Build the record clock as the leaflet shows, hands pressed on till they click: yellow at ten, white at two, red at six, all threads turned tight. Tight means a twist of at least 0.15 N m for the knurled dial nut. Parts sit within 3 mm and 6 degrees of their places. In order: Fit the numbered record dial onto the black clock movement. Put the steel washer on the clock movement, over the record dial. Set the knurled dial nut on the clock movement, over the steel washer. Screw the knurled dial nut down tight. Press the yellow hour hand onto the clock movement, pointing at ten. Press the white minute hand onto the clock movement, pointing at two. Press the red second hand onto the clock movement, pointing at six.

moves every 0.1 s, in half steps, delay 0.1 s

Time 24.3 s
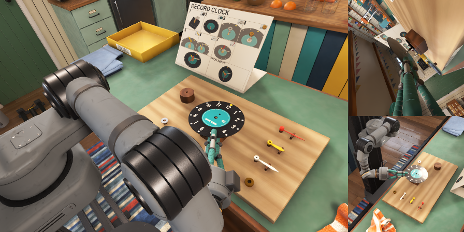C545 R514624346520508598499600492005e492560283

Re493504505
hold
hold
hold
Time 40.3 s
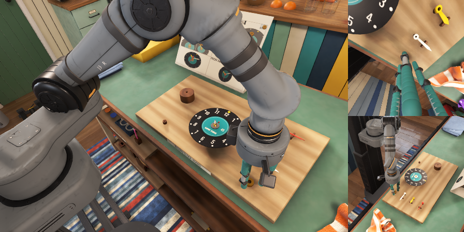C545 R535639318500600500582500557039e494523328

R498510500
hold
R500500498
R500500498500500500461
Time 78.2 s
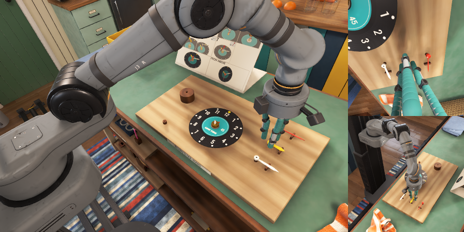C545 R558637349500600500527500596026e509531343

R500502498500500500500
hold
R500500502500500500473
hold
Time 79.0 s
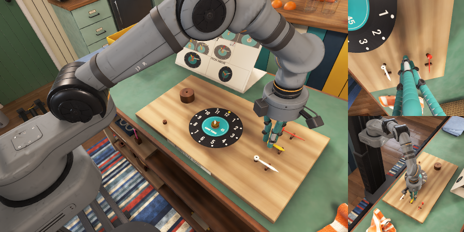C545 R558639349500600500528500596013e509532343

hold
hold
hold
hold
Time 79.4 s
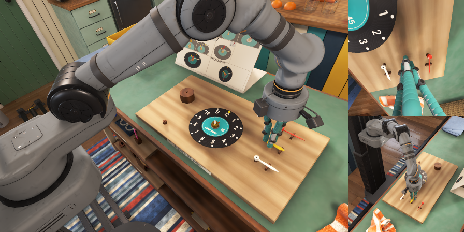C545 R558639348500600500528500596012e509532343

R498476500500504498500
R494454501501514494500
R482450504504534485500
R471460510509556479500
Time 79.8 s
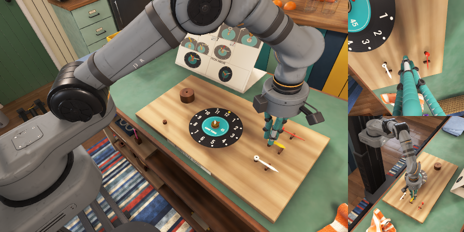C545 R558634349502600501532498595012e506527343

R463464513515572474500
R459464513519580473500
R457464513526592479500
R457466513533600486500
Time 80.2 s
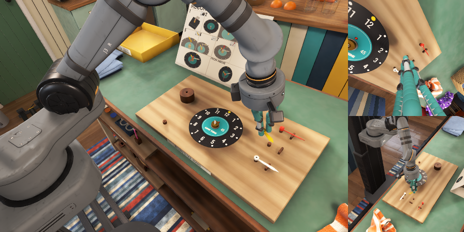C545 R551625351523597505572479566012e489515345

R459472513538604495500
R459478513540604501500
R461480513543604505500
R461482513543604509500
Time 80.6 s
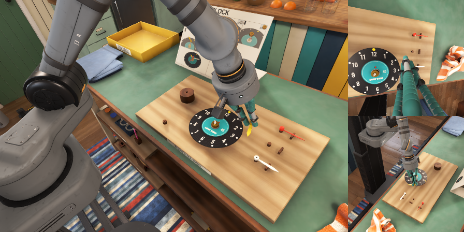C545 R542619354535593508593465491012e473508347

R464484515542600513500
R466488514540598515500
R466492514536596518500
R466494514532592518500
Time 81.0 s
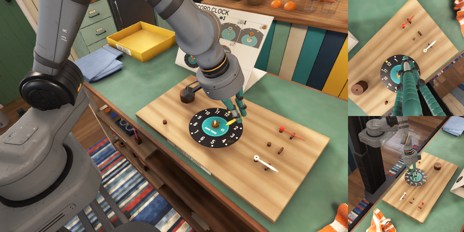C545 R534615357535593510559486421012e466504348

R467496512527590523500
R467500512523588525500
R467506514516590532500
R466514516511592537500
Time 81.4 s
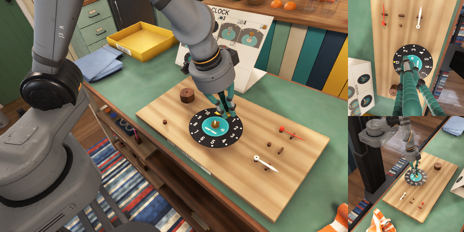C545 R526614360527596508496509401012e464502350

R467518514502584536500
R473522511498570531500e535530520
R483522508498546520500e526528513
R491520505499524510500
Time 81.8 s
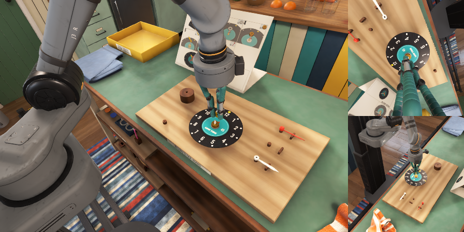C545 R520618363504600501438504422012e470507354

R496512502
hold
hold
hold
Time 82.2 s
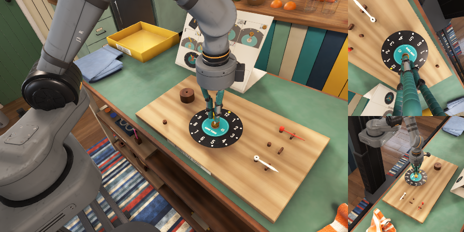C545 R518621364500600500430500429012e473509355

hold
R500504500
R500506500
R500508500
R500510500
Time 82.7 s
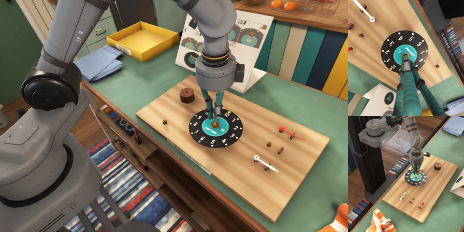C545 R518621364500600501430500429012e473510355

R500510500
R500510500
R500510500
R500510500
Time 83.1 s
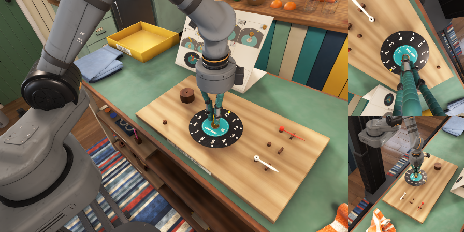C545 R518623364500600501430500429012e474511355

R500510500
R500510500
R500510500
R500510500
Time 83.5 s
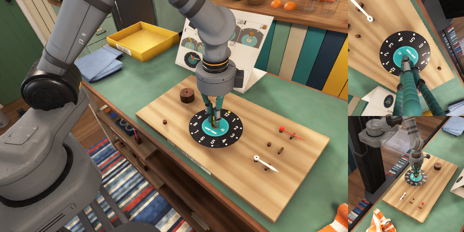C545 R518626364500600501430500429012e475512355

R500512500
R500516500
R500520500
R500524500
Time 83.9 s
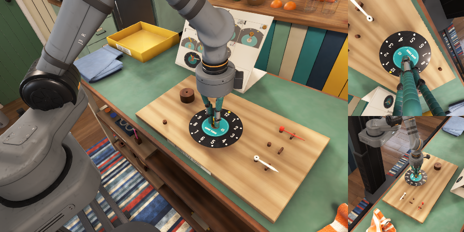C545 R518626364501600501430501429012e475512356

R500526500498500502500
R500532500
R500536500
R502502502
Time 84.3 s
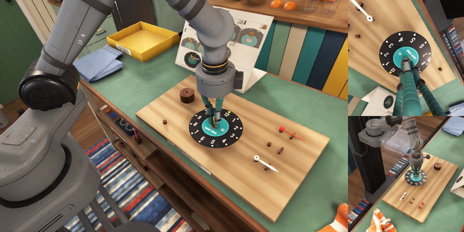C545 R518627364501600500430501429012e475513356

hold
hold
hold
hold
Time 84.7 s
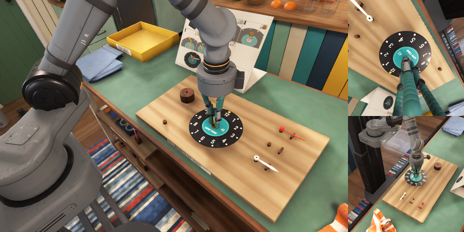C545 R518627364500600500430500429012e475513356

R502502500500500500500
R500502500500500500510
hold
R500500500
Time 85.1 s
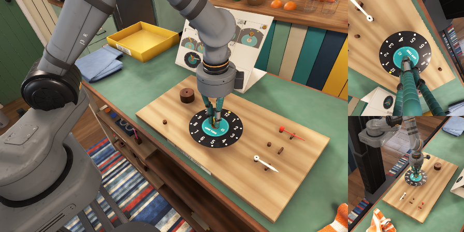C545 R518627364500600500430500429012e475512356

hold
R500488500500498500500
R500464498500496498500
R505454491499476490504
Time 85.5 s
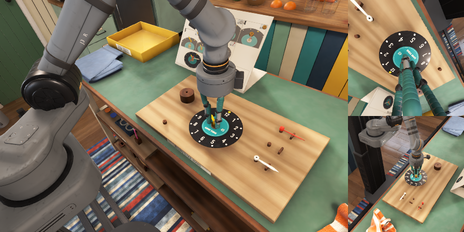C545 R518626364500600500430500428022e475512356

R516466480497440478500
R523482471494410468500
R526490469488398469500
R526496469481394474500
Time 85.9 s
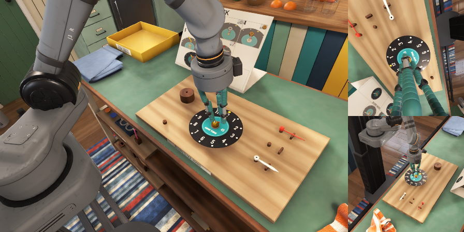C545 R521618360515599501465506407026e467505353

R527502471473394479500
R527504472470394486500
R525506475467394490500
R527508472465394494500
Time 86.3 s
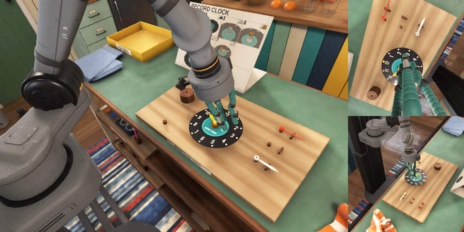C545 R527618354529596502542489410026e466503349

R525510473463394496500
R525510473464394500500e534502484
R525512473466394502500e538506481
R527514472467396506500e546504478
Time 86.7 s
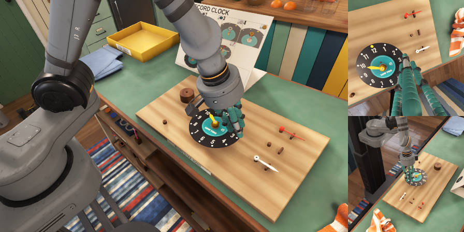C545 R532620348530595501592471473026e473503345

R529516472469394510500e555506473
R529518472473396513500
R529518472478400519500
R529522472483406524500
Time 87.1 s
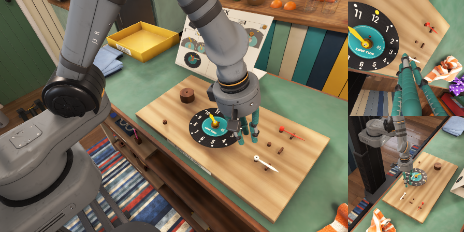C545 R538624342523597500583481552026e485505340

R529530474489412528500
R524538479495428525500
R515542488500456516500
R506534497501480506500
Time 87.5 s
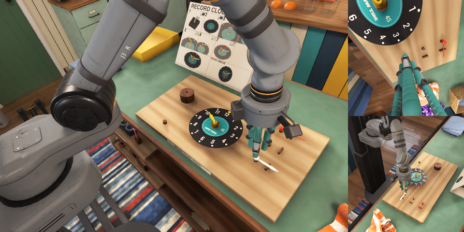C545 R544630336503600499537500593026e501512333

R500516500500492500500
hold
hold
hold
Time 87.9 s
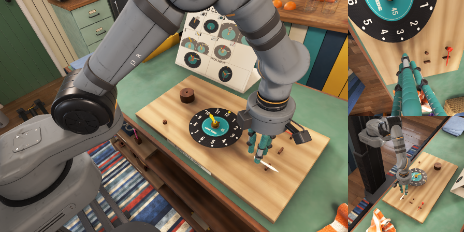C545 R545634335500600500528500596026e505516332

R500508500
R500518502
R500520500
R500518500
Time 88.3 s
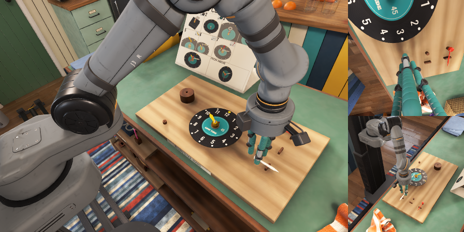C545 R545636335500600500528500596026e506517332

R500510500
hold
hold
R500500500500500500474
hold
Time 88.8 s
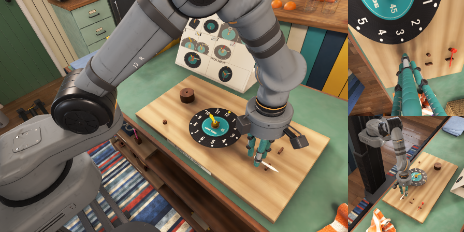C545 R545639335500600500528500596026e507518333

hold
hold
hold
hold
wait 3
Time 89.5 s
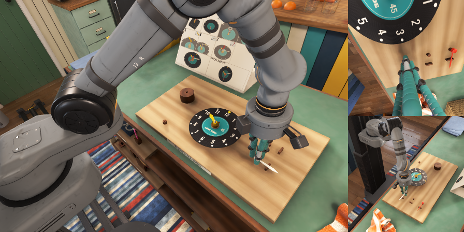C545 R545639335500600500528500596013e507519333

hold
hold
hold
hold
